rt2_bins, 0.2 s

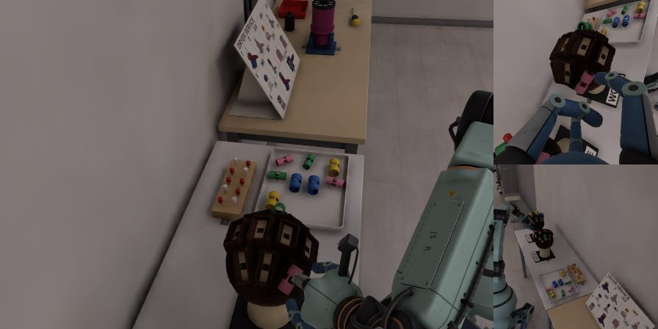R 502 37 249, 1 -85 -53, -51 45 -73, 58, tips 0 29 102, 35 21 147, -36 21 147. Base. Camera 738 389 867, -31 -69 -65, -89 46 -5

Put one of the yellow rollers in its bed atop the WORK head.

0 120 125 147 139 106 113 150 128 128 128 128 128 128 128 128 128 128 128 128
